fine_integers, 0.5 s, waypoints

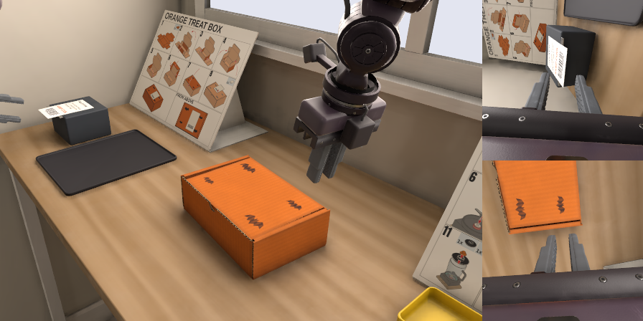R 476 -189 164, 4 26 -97, 99 -14 0, 17. L 228 526 103, 93 2 -36, -36 0 -93, 34. Base. Camera 38 -542 471, 56 69 -47, 78 -63 0
47595,-18859,16411,-22290,-19437,-2945,1654,22819,52594,10253,-14778,14624,-9926,3406,0,0,0

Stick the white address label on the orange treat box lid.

47625,-18844,16411,-22297,-19440,-2936,1654,27294,53186,7848,-13912,14051,-10810,3406,1,5,0
